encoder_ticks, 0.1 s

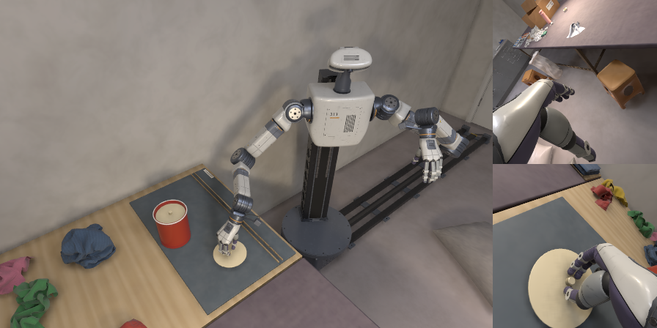R joints 17 48 -9 83 21 -70 49, 560 -548 38, 0 0 -100, 71 -71 0, 20, tips 16 29 124, 23 64 126, 6 64 125, -10 40 66, -21 39 59. L joints 55 53 -23 135 63 -113 53, 440 251 342, 0 0 -100, -100 0 0, 96, tips 15 12 123, 21 -106 124, 4 -106 125, -13 -107 122, -28 -104 102. Torso joints 682. Base. Camera 1499 -494 1253, -78 2 -62, 4 100 -2
2238,2589,1948,2990,2287,1255,2607,20,16,29,124,23,64,126,6,64,125,-10,40,66,-21,39,59,2673,2655,1783,3587,2769,762,2652,96,15,12,123,21,-106,124,4,-106,125,-13,-107,122,-28,-104,102,682,0,0,2048

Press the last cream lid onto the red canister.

2239,2586,1945,2985,2280,1260,2609,13,15,32,125,23,58,126,6,59,125,-10,41,66,-21,39,59,2673,2655,1783,3587,2769,763,2652,96,15,12,123,21,-106,124,4,-106,125,-13,-107,122,-28,-104,102,682,0,0,2048
